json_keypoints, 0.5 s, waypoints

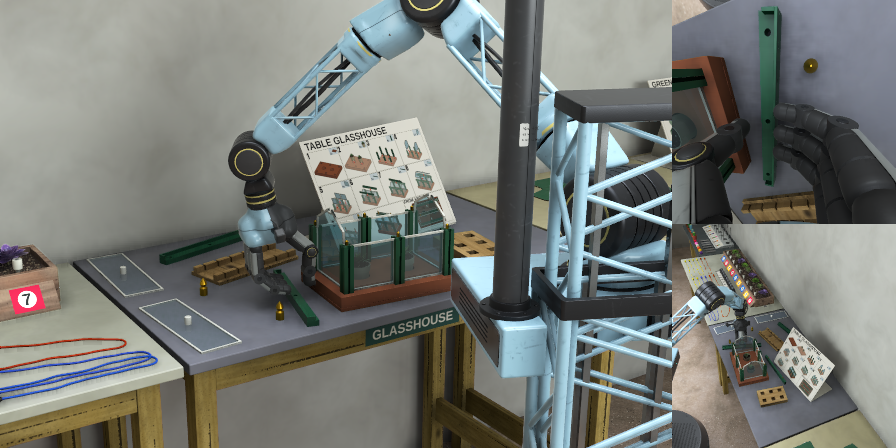R 522 494 39, 3 -19 -98, -15 97 -19, 32, tips 0 -59 176, 30 -4 167, 0 -3 167, -30 -4 167. Base. Camera -1418 648 792, 94 -13 -31, -14 -99 -1
{"arm": {"points": [518.1, 516.3, 156.6, 526.3, 468.5, 43.8, 518.2, 519.1, 33.8], "thumb": [0.0, -58.9, 176.0], "index": [30.3, -3.8, 167.0], "middle": [0.0, -3.4, 167.5], "ring": [-30.3, -3.9, 167.1]}, "base": [0.0, 0.0, 0.000]}

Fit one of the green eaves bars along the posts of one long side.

{"arm": {"points": [518.3, 515.9, 131.8, 526.5, 468.7, 18.9, 518.5, 518.5, 9.1], "thumb": [0.0, -58.6, 176.4], "index": [30.3, -3.9, 167.8], "middle": [0.0, -2.9, 168.1], "ring": [-30.3, -3.7, 167.1]}}
